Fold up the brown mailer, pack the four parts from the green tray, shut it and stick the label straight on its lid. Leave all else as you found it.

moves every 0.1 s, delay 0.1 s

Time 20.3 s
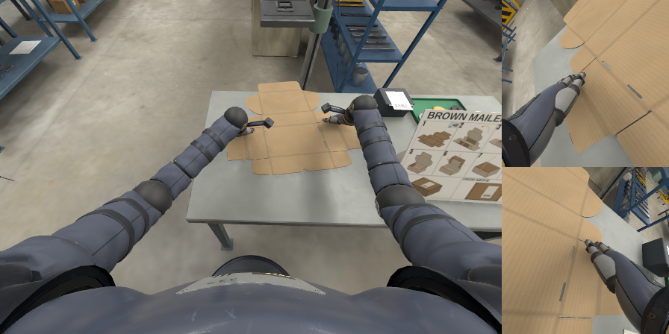C558 R586661380496597478518522596031t556604574i527644597m502655599r482645597l460623585e588612287 L493661367500598478502478402031t556396574i527356596m507345600r482355597l460377585e440615291 E500559

R469502478498496501500m505494507 L462503486497503500500
R468502472498495500500 L460503482497504500500m495506507
R468503467498495500500 L459504478497504500500e461503480
R469503461498496501500m503494506 L459504473498505500500m496507507
R471503457497495501500 L460503469497505500500m496506507
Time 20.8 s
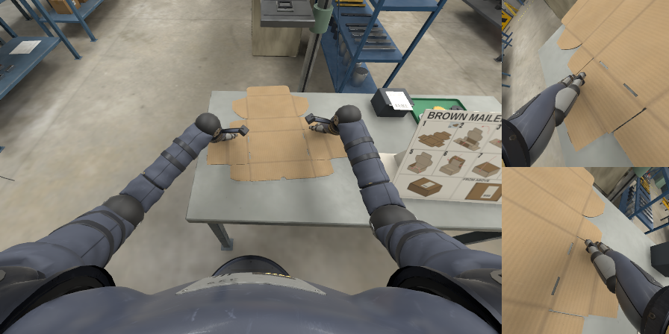C558 R570661366498598479512522597031t556604574i527644597m505654601r482645597l460623585e587622274 L473661359499598478494478403030t556396574i527356596m505345600r482355597l460377585e420617280 E500559

R474503455497495501500m502494506 L464503467497505500500m496507507
R477503454497495501500 L468503466497505501500m497507507
R481503454497496500500m501494506 L472503466497505501500
R485503456497496500500m501494507 L476503467497504500500m499507507
R488503459497496500500 L481503469497504500500m500507507
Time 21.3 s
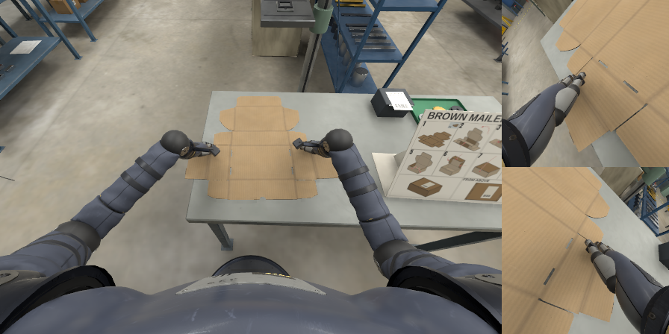C558 R558661342499598479505521598030t556604574i527644597m506653602r482645597l460623585e589628255 L456661342496598479484479404030t556396574i527356596m502346601r482355597l460377585e402616264 E500559

R491502462497497501500m500494507 L485503471497504501500
R493502467497498501500 L489503473m501506507
R495503472 L492504475496501500500m501507507
R497503477497499500500 L494504478m502507507
R497503480m500494506 L496503479
